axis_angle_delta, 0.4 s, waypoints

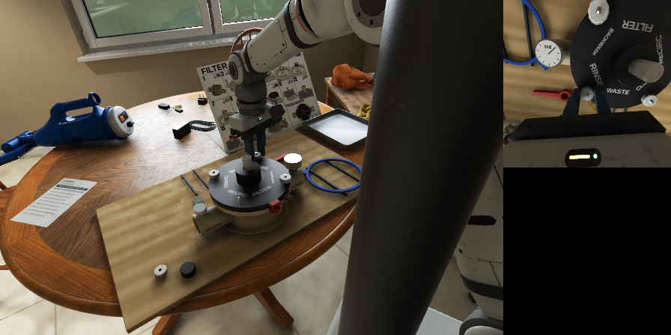R 295 526 127, -1 1 -100, -98 20 1, 26. Base. Camera -214 145 529, 64 51 -57, 56 -82 -10

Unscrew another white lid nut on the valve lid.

position: 0.0 0.0 0.1; rotation: 0.00 0.00 1.00 17.5; gripper: 1.3
base: 0.0 0.0 0.0
